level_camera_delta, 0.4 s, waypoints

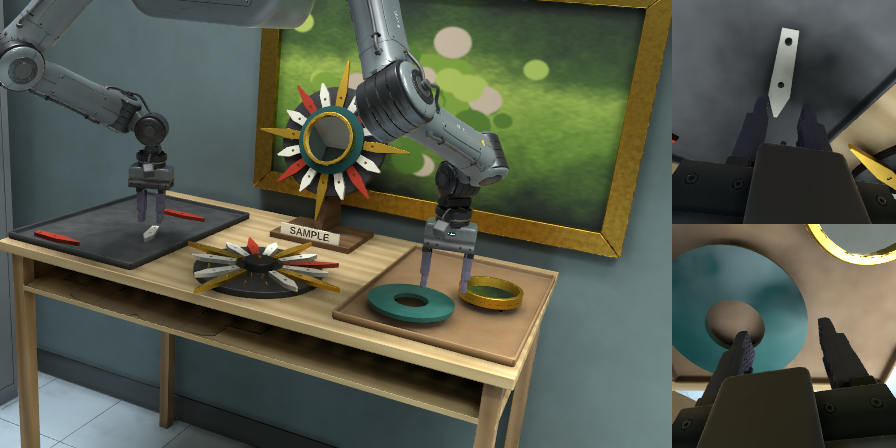R 252 481 1284, 0 100 0, 98 0 -21, 65. L -396 497 1613, 0 100 0, 100 0 -2, 31. Base. Camera 1358, 2 28 96, 100 -9 0

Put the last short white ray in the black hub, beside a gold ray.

R500500500 L496503502500499500500 B500500500
